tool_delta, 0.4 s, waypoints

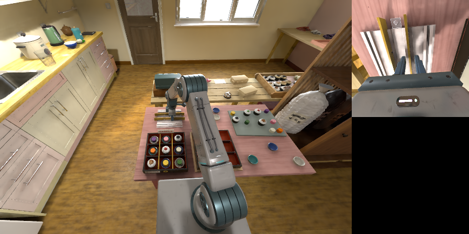R -28 734 642, 0 100 0, 4 0 -100, 24. Base. Camera 1570, 0 75 66, 100 0 0

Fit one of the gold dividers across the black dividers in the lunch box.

R500500499500500500476 B500500500
